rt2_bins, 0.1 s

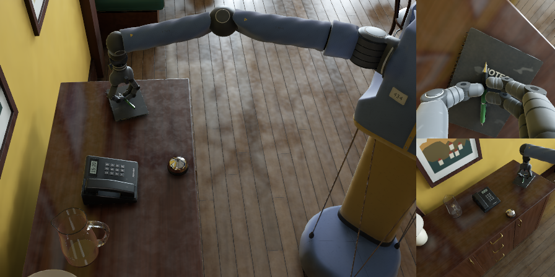R 614 -1068 17, 0 1 -100, -99 17 0, 2, tips 0 -15 158, 15 10 160, -15 10 159. Camera 1589 235 1515, -52 -43 -74, -65 76 2

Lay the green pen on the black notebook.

0 128 128 128 128 128 128 255 128 126 128 128 129 128 128 129 128
